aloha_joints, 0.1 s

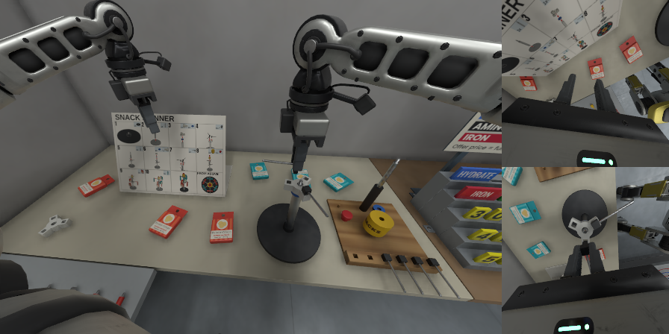R joints 104 6 -87 81 -77 98 151, 425 32 277, -1 -3 -100, -96 -27 1, 15. L joints 112 71 -93 91 -82 108 -9, 419 421 302, 0 0 -100, -50 -87 0, 36. Torso joints 442. Base. Head 20 40. Camera 120 29 505, 72 26 -64, 34 -94 0
[1.960, 1.239, -1.623, 1.580, -1.438, 1.890, -0.165, 0.33, 1.815, 0.112, -1.519, 1.420, -1.340, 1.709, 2.629, 0.13, 0.442, 0.000, 0.000, 0.000, 0.348, 0.700]

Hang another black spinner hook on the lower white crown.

[1.960, 1.239, -1.622, 1.580, -1.437, 1.890, -0.164, 0.33, 1.808, 0.035, -1.539, 1.357, -1.344, 1.673, 2.822, 0.00, 0.442, 0.000, 0.000, 0.000, 0.347, 0.699]
